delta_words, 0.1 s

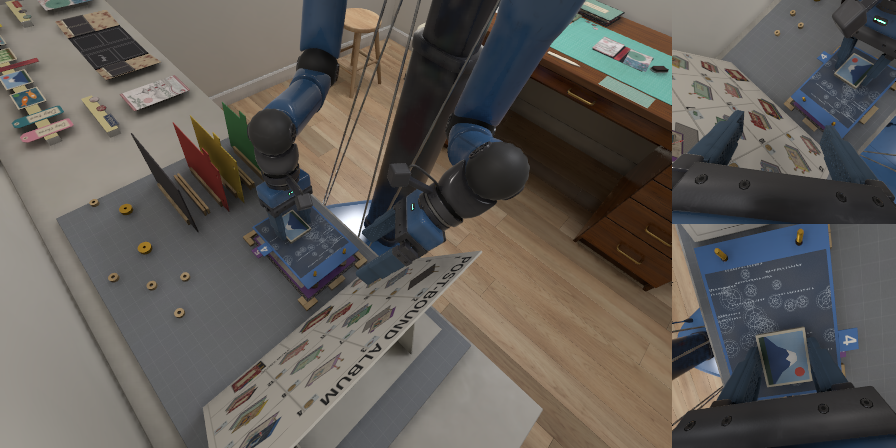R -44 595 402, 14 98 -16, -74 0 -68, 55. L 95 472 271, -63 76 -14, 18 32 93, 94. Base. Camera 670, 7 82 57, 100 -8 0

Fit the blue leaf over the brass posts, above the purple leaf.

R down 4 close 6 L right 0 tipaway 0 B500500500
